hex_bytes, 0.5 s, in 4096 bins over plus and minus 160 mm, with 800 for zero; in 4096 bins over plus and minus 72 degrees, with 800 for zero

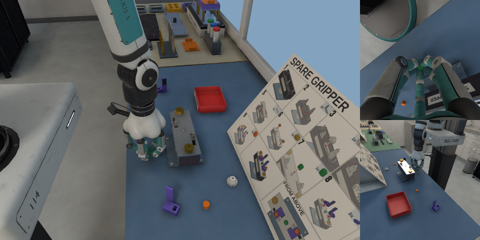R -90 514 478, 0 100 0, 98 0 18, 10, tips 0 -13 147, 13 -4 147, 8 10 147, -7 10 147, -12 -4 146. Camera 548, 0 64 77, 100 0 0

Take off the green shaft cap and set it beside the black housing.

7FB7F28DB8027FE827FFF8007D78128347EE81C81C8388217E682781A7D97F181B
